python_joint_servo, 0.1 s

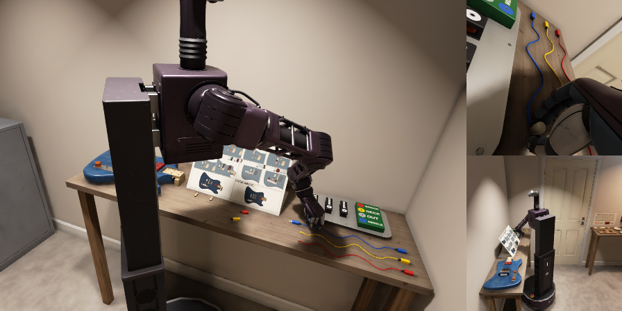R joints 71 -1 -131 61 68 -77 152, 496 -55 16, 0 0 -100, 33 -95 0, 23, tips 12 21 104, 20 57 105, 5 58 105, -8 34 55, -18 33 50. Torso joints 841. Base. Camera -105 -646 657, 36 82 -44, 93 -37 7
arm.servo_j([1.244, -0.024, -2.286, 1.065, 1.180, -1.347, 2.649])
arm.gripper.move(0.023)
arm.move_thumb(0.012, 0.021, 0.104)
arm.move_index(0.020, 0.057, 0.105)
arm.move_middle(0.005, 0.058, 0.105)
arm.move_ring(-0.008, 0.034, 0.055)
arm.move_little(-0.018, 0.033, 0.050)
torso.move(0.841)
base.move(0.000, 0.000, 0.000)

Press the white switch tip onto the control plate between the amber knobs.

arm.servo_j([1.245, -0.024, -2.286, 1.069, 1.179, -1.347, 2.652])
arm.gripper.move(0.015)
arm.move_thumb(0.012, 0.025, 0.104)
arm.move_index(0.020, 0.052, 0.105)
arm.move_middle(0.005, 0.053, 0.105)
